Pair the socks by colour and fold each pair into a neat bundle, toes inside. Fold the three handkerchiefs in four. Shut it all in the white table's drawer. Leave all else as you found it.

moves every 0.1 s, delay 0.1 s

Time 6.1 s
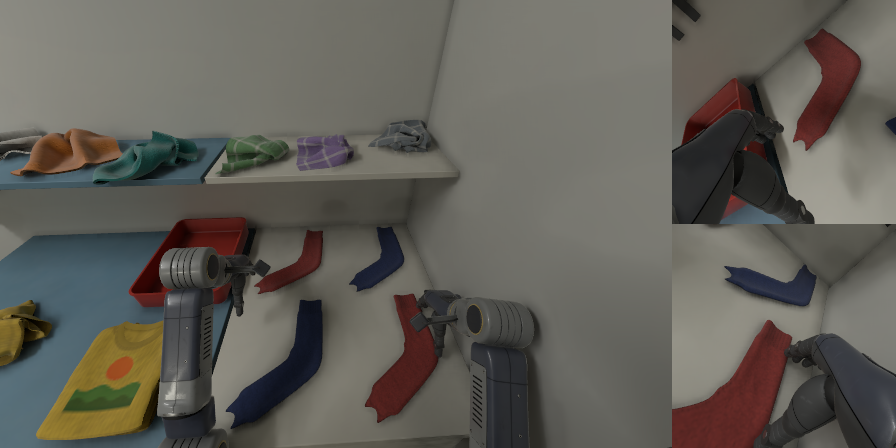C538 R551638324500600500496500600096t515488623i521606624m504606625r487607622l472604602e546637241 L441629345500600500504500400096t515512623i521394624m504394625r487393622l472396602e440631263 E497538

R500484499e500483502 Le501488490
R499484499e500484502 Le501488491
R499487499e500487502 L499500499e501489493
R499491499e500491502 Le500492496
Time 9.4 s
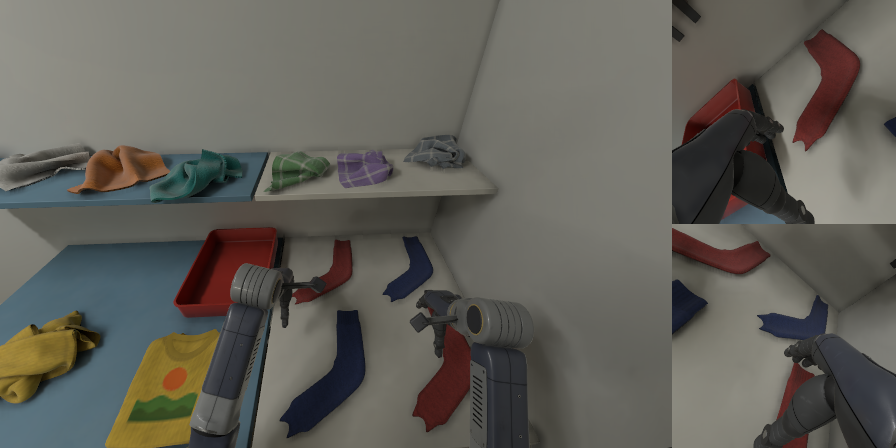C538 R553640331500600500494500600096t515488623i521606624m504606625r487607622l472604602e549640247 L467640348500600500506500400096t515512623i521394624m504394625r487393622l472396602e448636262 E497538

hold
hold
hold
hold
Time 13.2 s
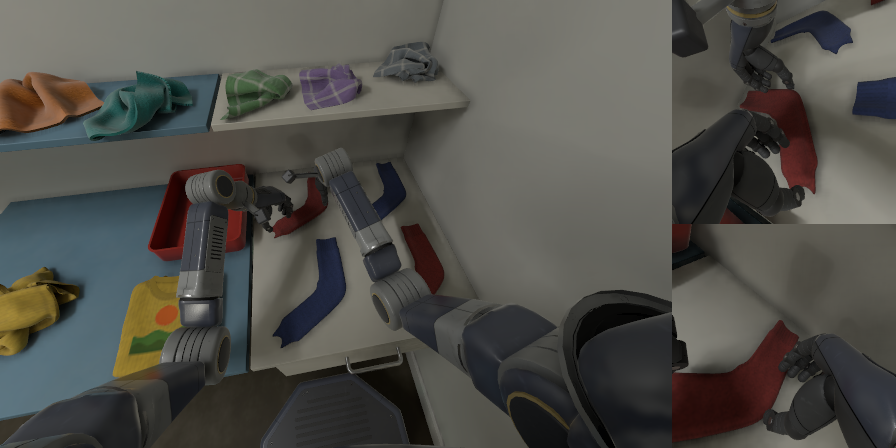C552 R488641387499600504482495598050t515514624i521579625m504579626r488580622l472582609e529615293 L460639358501600501438501421050t515486624i521421625m504421625r488420622l472418609e439622269 E490552

R481501520 L503504506501510500500
R486501516 L503504505501508500500
R489500511 L502503503500506500500
R493499505 L501501501500504500500
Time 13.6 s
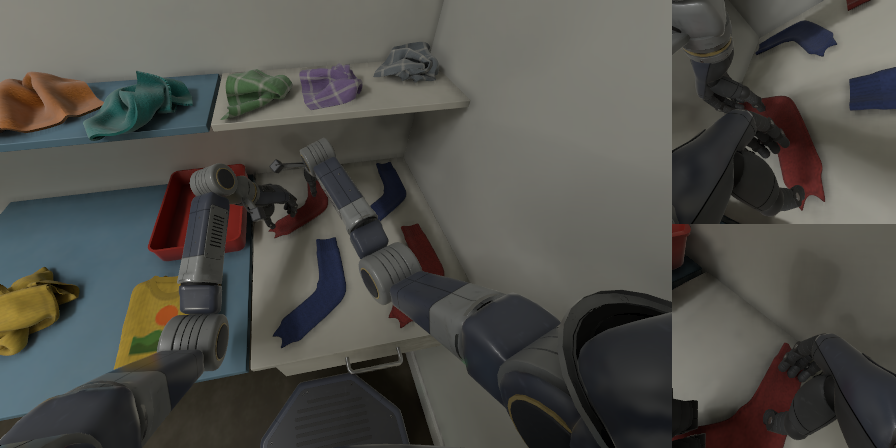C553 R477642397500600504483496598050t515514624i521579625m504579626r488580622l472582609e520606302 L458641362501600501428502431050t515486624i521421625m504421625r488420622l472418609e435619274 E490552

hold
hold
hold
hold
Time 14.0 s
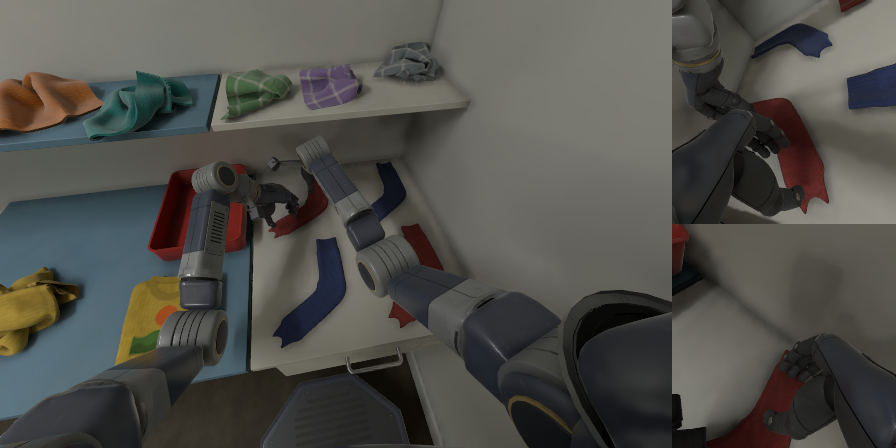C553 R475642400499600505483495598050t515514624i521579625m504579626r488580622l472582609e519604303 L458642363501600501424502435050t515486624i521421625m504421625r488420622l472418609e435618276 E490552

L499500498
L499500497
hold
hold
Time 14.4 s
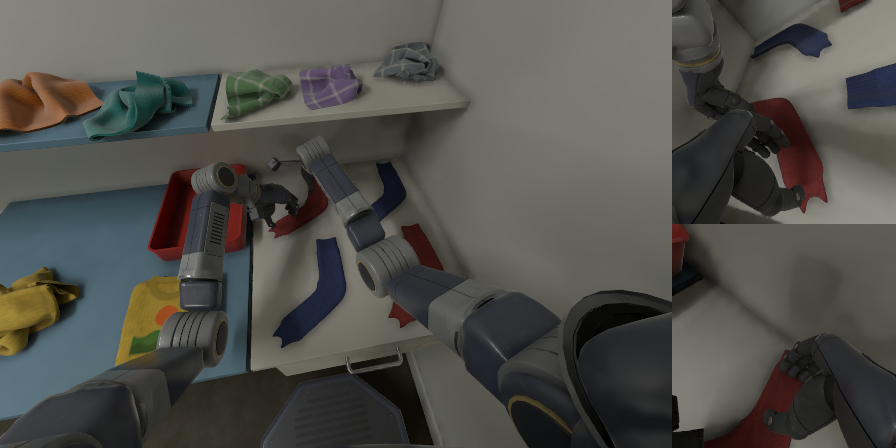C553 R475642400499600505483495598050t515514624i521579625m504579626r488580622l472582609e519604303 L458642363501600501424502435050t515486624i521421625m504421625r488420622l472418609e435619275 E490552

hold
R502501499500501500500 L501502500
R505503500 L503504500
R506504501499501500500 L504504500
R506504502499502500500 L504504501
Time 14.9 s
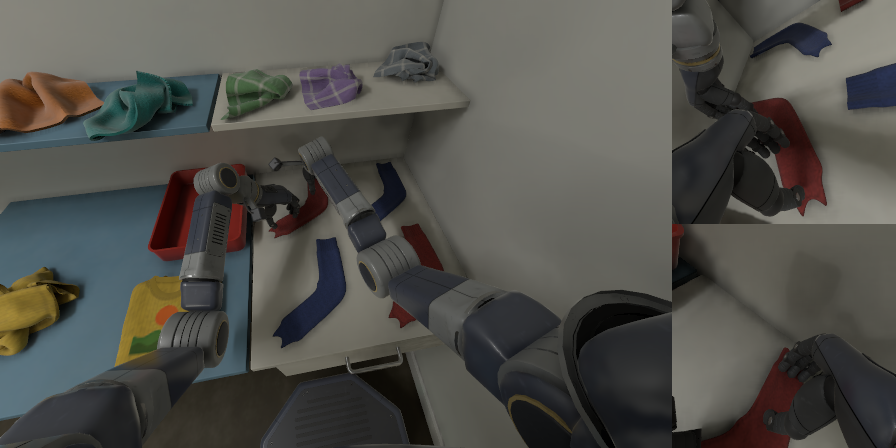C553 R477643400499600505484495599050t515514624i521579625m504579626r488580622l472582609e520604303 L459643363501600501424502435050t515486624i521421625m504421625r488420622l472418609e435619275 E490552

R506503502 L503503501
R505503501500501499500 L503503500
R503502499
R501499499500501500500 L500501499
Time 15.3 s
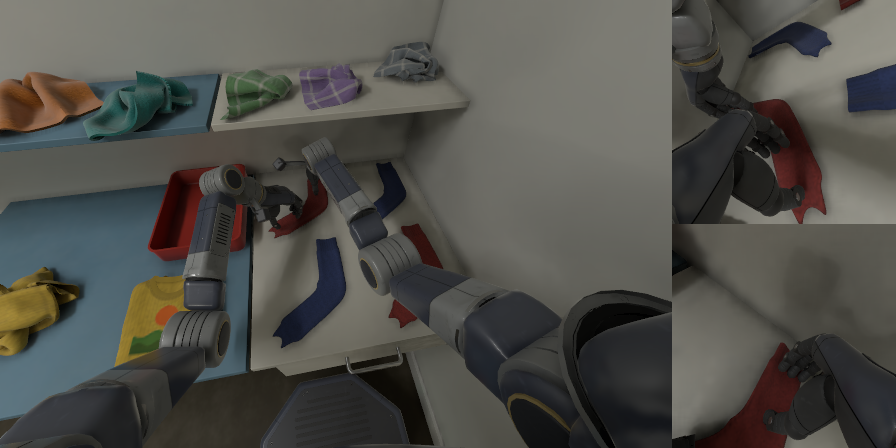C553 R479645401500600504486496599050t515514624i521579625m504579626r488580622l472582609e520603304 L461645364501600501424502435050t515486624i521421625m504421625r488420622l472418609e436619275 E490552

hold
hold
R500500498
R500501498
R500502498 L500501498
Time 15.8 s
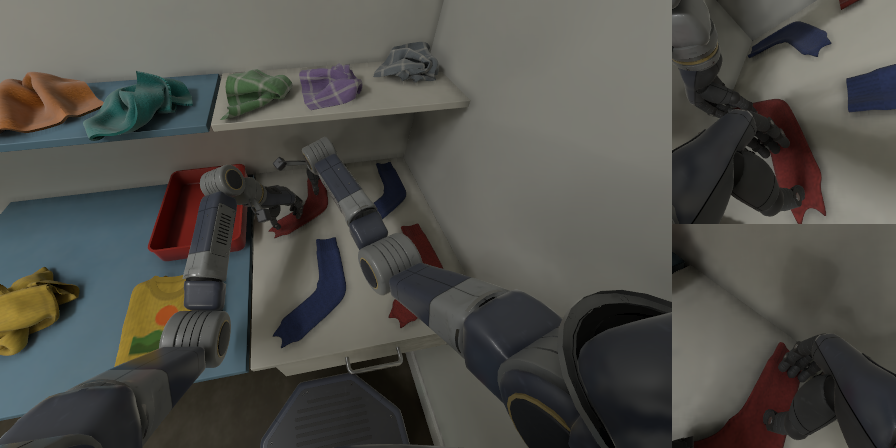C553 R479645401500600504486496599050t515514624i521579625m504579626r488580622l472582609e520603304 L461645364501600501424502435050t515486624i521421625m504421625r488420622l472418609e436619275 E490552

R499503498 L500502498
R499503498
R500502498 L499501499
R500503498 L499501499
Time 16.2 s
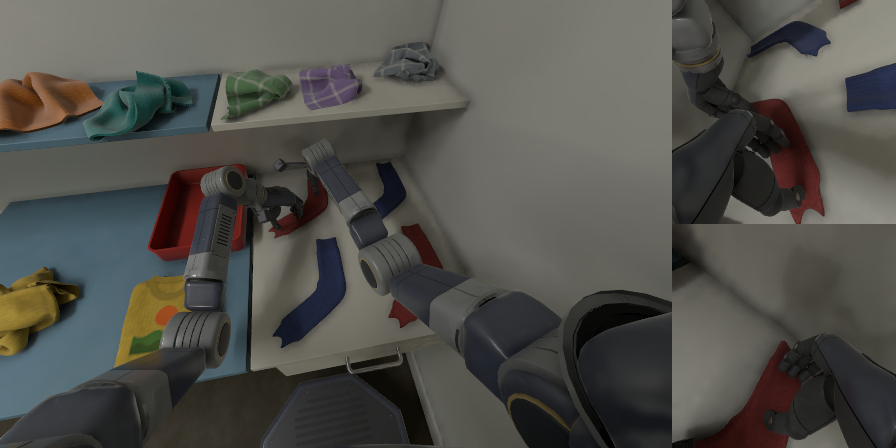C553 R479646401500600504486496599050t515514624i521579625m504579626r488580622l472582609e520603304 L461645364501600501424502435050t515486624i521421625m504421625r488420622l472418609e436619275 E490552

R500503499 L499501499
R500502499 L499501499
R500503498 L499501499
L499501499
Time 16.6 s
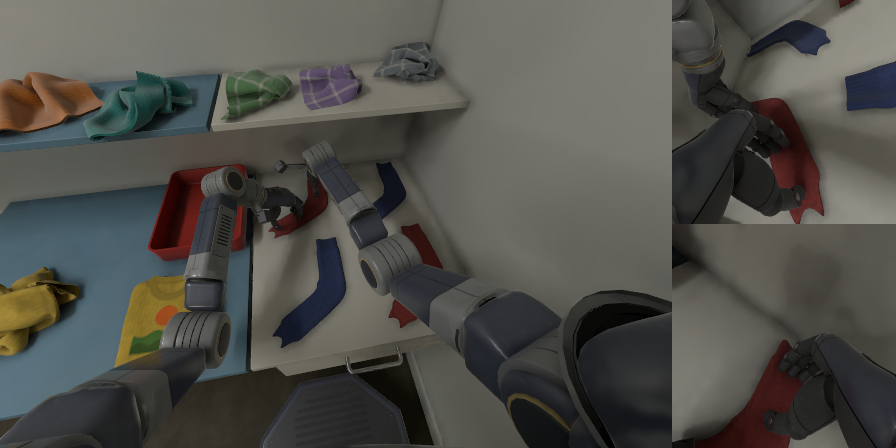C552 R482646401500600504486496599051t515514624i521579625m504579626r488580622l472582609e524603303 L464645363501600501425502434050t515486624i521421625m504421625r488420622l472418609e439618274 E490552

R500503498t500501500 L500501499
L500501499
L499501499
L499501499
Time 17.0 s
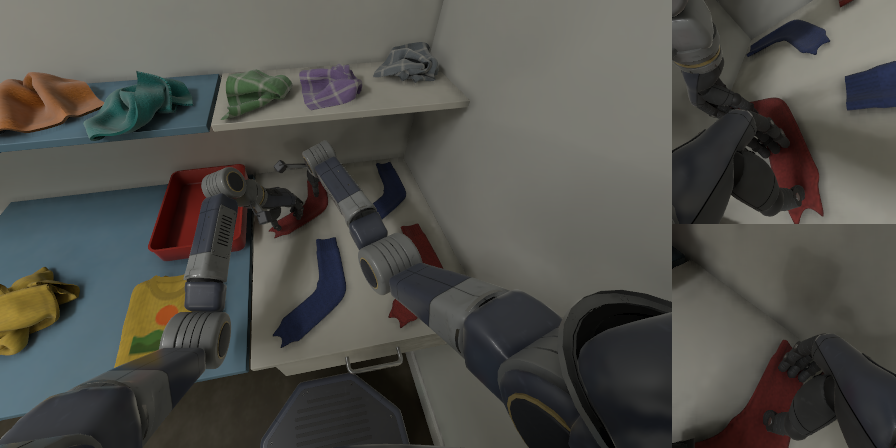C552 R483645404500600504488496599051t515514624i521579625m504579626r488580622l472582609e522601306 L464644367501600501424502436050t515486624i521421625m504421625r488420622l472418609e438617278 E490552

R500504498 L499502499
Rt500502500
hold
hold
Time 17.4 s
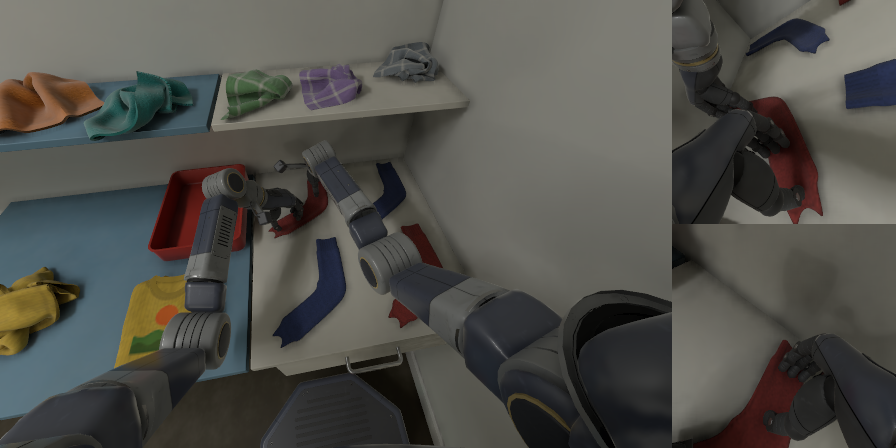C552 R483645405499600503488497599051t515513624i521579625m504579626r488580622l472582609e522601306 L464645367501600501424502436050t515486624i521421625m504421625r488420622l472418609e438617278 E490552

hold
Rt501503500 L500501499
L500502499
hold
hold
L499502499
Rt501503500
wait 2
R500503498t501503500
hold
Rt501503500
hold
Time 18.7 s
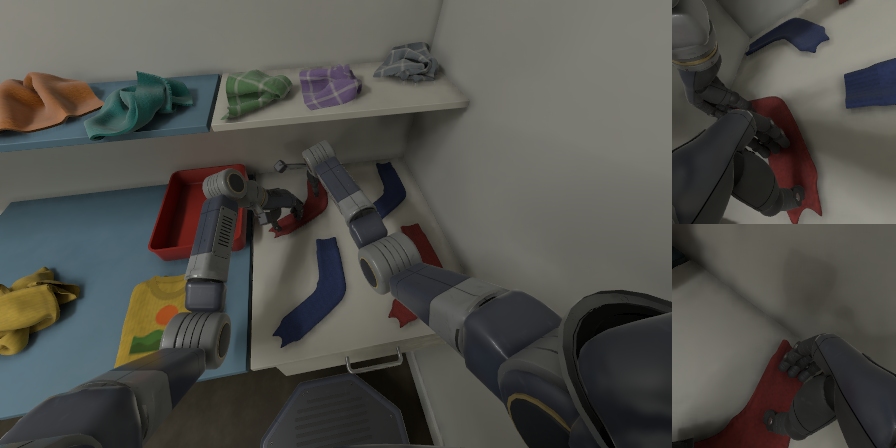C552 R483645405500600503488497599050t515514624i521579625m504579626r488580622l472582609e522601306 L464645367501600501424501436050t515486624i521421625m504421625r488420622l472418609e438617278 E490552

hold
Li500499500
hold
Rt500506500i500495500m500495500r500495500l501495500 Lt500495500i500505500m500505500r500505500l501505500
R500504497t500505500 L500501500i500505500
R500504496t500505500i500495500m500494500r500495500l500495500 L501501500i500505500m500505500r500505500l500505500
R501503495t500504500i500495500m500494500r500495500l500495500 L502502501t500496500i500505500m500505500r500505500l500505500
R501504495t500504500m500494500r500495500l500495500 L502502501t500496500i500505500m500505500r500505500l500505500
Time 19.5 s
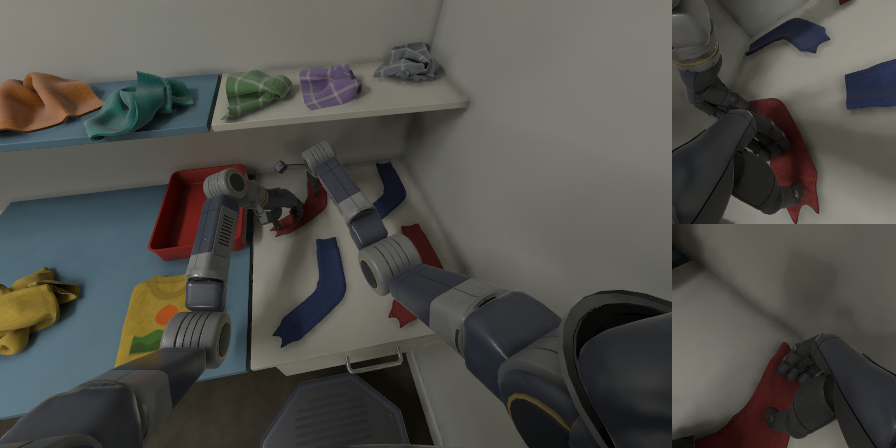C552 R483645404499600503488496599041t515518624i521574625m504574626r488575622l472577609e522601306 L464645368501600501424501435042t515482624i521425625m504426625r488425622l472424609e438617279 E490552

R501504495t500504500i500496500m500494500r500495500l500495500 Li500505500m500505500r500505500l500505500
R500504495t500504500i500496500m500494500r500495500l500495500 L501502500t500496500i500505500m500505500r500505500l500505500
R500504496t500504500i500496500m500494499r500495500l500495500 L502502501t500495500i500505500m500505500r500505500l500505500
R501504496t500504500i500496500m500494499r500495500l500495500 L502502501i500505500m500505500r500505500l500505500
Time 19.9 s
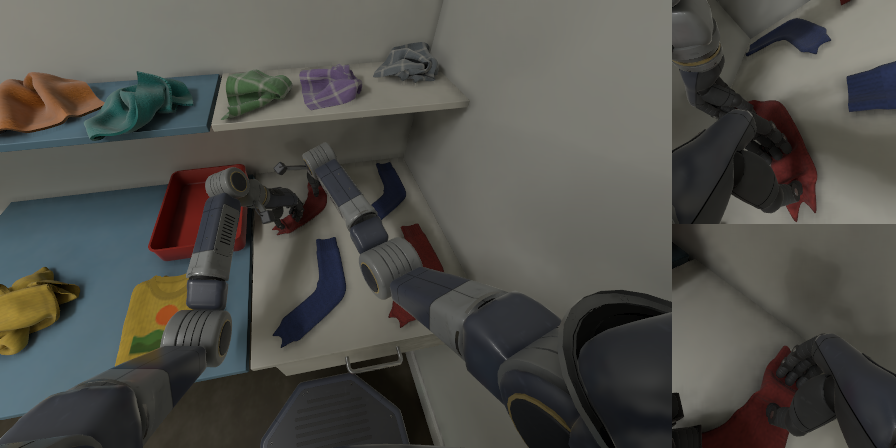C552 R483645403499600504488496599030t515522624i521569625m504566626r488569622l472570609e523603305 L465645368501600501424501436033t515480624i521431625m504431625r488432622l472430609e438616279 E490552

R501504495t500504500i500496500m500495500r500495500l500495500 L501502501t500495500i500505500m500505500r500505500l500505500
R501505495t500504500i500496500m500496500r500495500l500495500 L501502500t500495500i500506500m500505500r500505500l500505500
R500505496t500504500i500496500m500496500r500495500l500495500 L501502500t500495500i500506500m500505500r500505500l500505500
R500504496t500504500i500496500m500495500r500495500l500495500 L501503501t501494500i500506500m500505500r500505500l500505500
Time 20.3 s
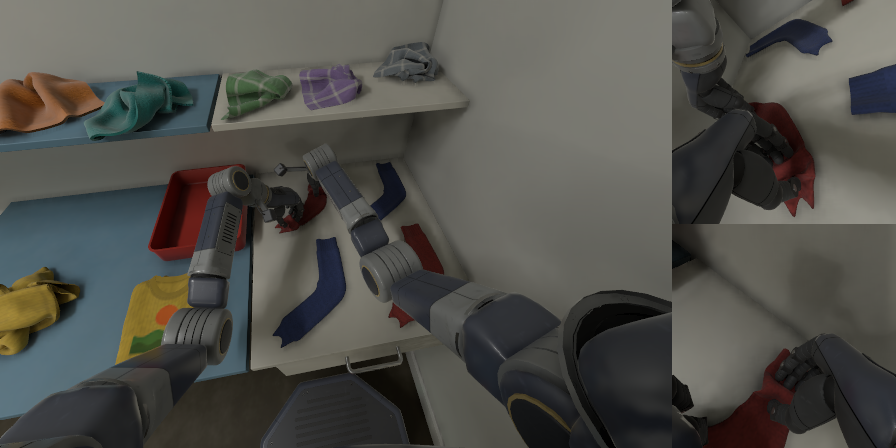C552 R483645402499600504488496599022t515526624i521564625m504561625r488563622l472564609e523604304 L466645369501600501424502436024t514476624i521436626m504436625r488437622l472436609e438616280 E490552

R501504495i500495500m500495500r500494500l500495500 L501503501t501494500i500506500m500505500r500505500l500505500
R501504495t500504500i500495500m500495500r500494500l500495500 L501503500t500494500i500506500m500505500r500505500l500505500
R500504496t500504500i500495500m500495500r500494500l500495500 L501503500t500494500i500507500m500506500r500505500l500505500
R500504496i500495500m500495500r500494500l500495500 L501503500t500494500i500507500m500506500r500505500l501505500
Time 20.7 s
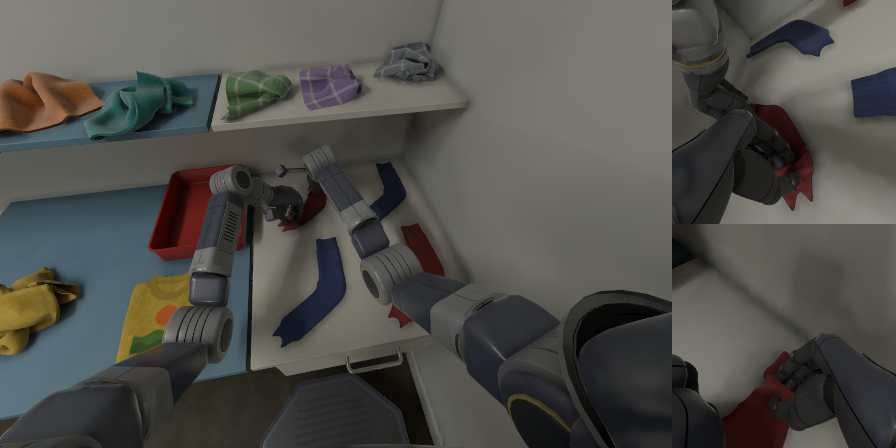C552 R483645401499600504488496599011t515531624i521558625m504554625r488555622l472557609e523605303 L467645370501600502424502436011t515469625i521443626m504443626r488444622l472443609e439615280 E490552

R501505495t500504501i500495500m500495500r500494500l501494500 L501503500t500494500i500508499m500506500r500506500l501506500
Rt500504501i500495500m500495500r500494500l501494500 L501503500t500493500i500507498m500506500r500506500l500506500
R500504497t500504501i500495500m500496500 Lt500493499m500506499r500505500
Rt500506500i500494499 Lt501491497i500505498m500503498
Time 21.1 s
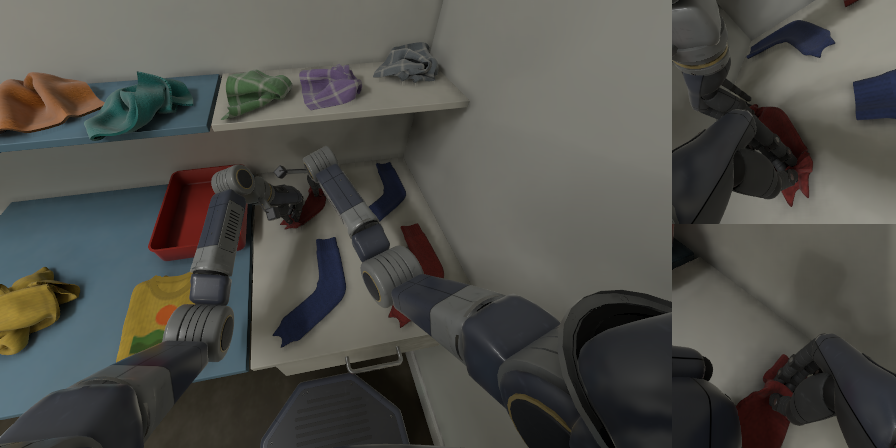C552 R483645400499600504488496599002t515534625i521553626m504549626r487548622l472551609e524606303 L468645371501600502424502436001t514465626i521450626m504449626r487451622l472449609e439615281 E490552

Rt499508499i500494498 Lt503474490i498514494m501507496
Rt500509497m500497498 Lt505461481i497522490m501511494
Rt502525490i498487495m501492496 Lt507456476i497525487m502513493
Rt504538480i497479490m501488493 L499502499
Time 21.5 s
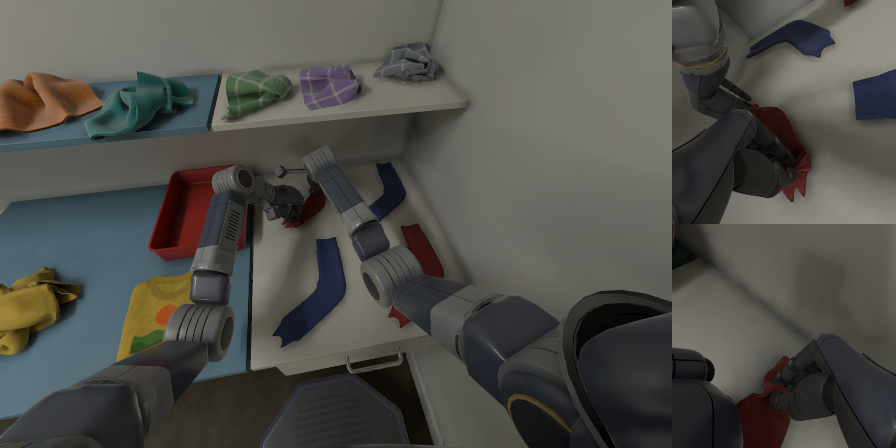C552 R483645400499600504488496599000t515536625i521551626m504549626r488547622l473549609e524606303 L468645371501600501424502436000t514463625i520450626m502452625r488453622l472451609e439615281 E490552

Rt506543475i497475487m501487492 Lm503510494
hold
Lt506457475i496526486m503511494
Rt505542476
hold
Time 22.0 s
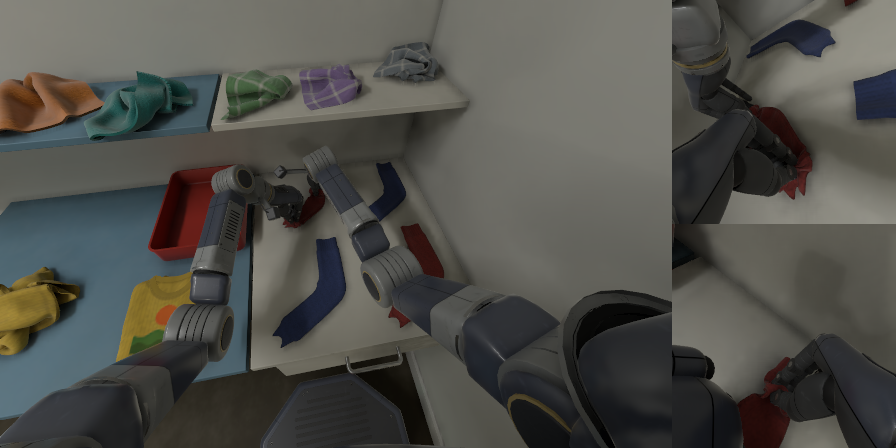C552 R483645400499600504488496599000t516537625i522550626m505548626r488547622l473549609e524606303 L468645371501600501424502436000t515462625i522449626m503453625r488453622l472451609e439615281 E490552

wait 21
R501503497 L499501498
R501498495 L500496495
R502492492 L501490492
R503485488 L503484489
